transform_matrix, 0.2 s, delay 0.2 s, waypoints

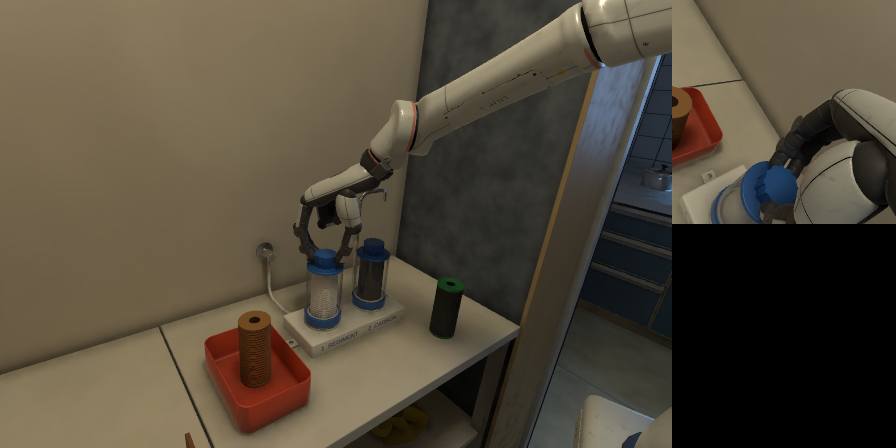R 659 -68 994, -1 2 -100, 97 22 -1, 35, tips 22 38 176, 33 94 177, 9 94 177, -14 61 80, -31 59 73. Base. Camera 271 488 1326, 51 -78 -37, -82 -57 6
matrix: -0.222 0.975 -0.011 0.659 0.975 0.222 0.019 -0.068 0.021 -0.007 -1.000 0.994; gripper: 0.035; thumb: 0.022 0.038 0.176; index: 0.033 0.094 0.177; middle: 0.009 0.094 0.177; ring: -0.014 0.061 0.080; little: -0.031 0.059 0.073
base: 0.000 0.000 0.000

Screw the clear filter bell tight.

matrix: 0.100 0.995 -0.009 0.659 0.995 -0.100 0.010 -0.068 0.009 -0.010 -1.000 0.992; gripper: 0.021; thumb: 0.024 0.061 0.169; index: 0.032 0.083 0.175; middle: 0.009 0.082 0.173; ring: -0.015 0.061 0.080; little: -0.030 0.059 0.073
base: 0.000 -0.001 0.000
